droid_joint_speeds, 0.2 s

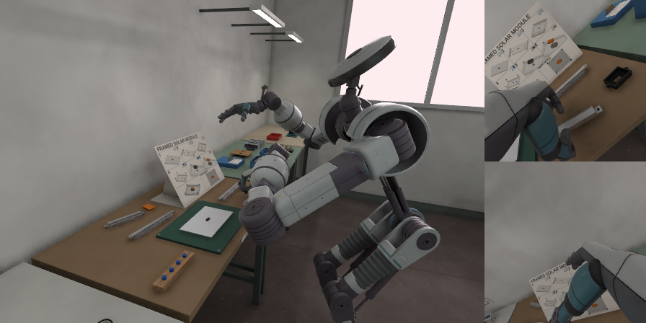R joints 24 65 30 138 -115 60 -80, 609 -338 1165, 49 76 -43, 82 -57 -9, 119, tips 21 -14 152, 30 130 154, 6 130 155. L joints 89 17 -85 128 25 -101 69, 499 -149 827, 5 11 -99, -90 44 0, 23, tips 24 -28 133, 25 -88 135, 8 -54 93. Torso joints 397. Camera 549 1076 1385, 0 -95 -30, -100 -1 4

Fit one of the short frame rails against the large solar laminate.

[0.00, 0.00, 0.00, 0.00, 0.00, 0.00, 0.00, 0.00, 0.000, 0.000, 0.000, 0.000, 0.000, 0.000, 0.000, 0.000, 0.000, -0.10, 0.01, -0.09, -0.08, -0.15, 0.11, 0.00, 0.81, 0.000, 0.000, 0.000, 0.000, 0.000, 0.000, 0.000, 0.000, 0.000, 0.000]
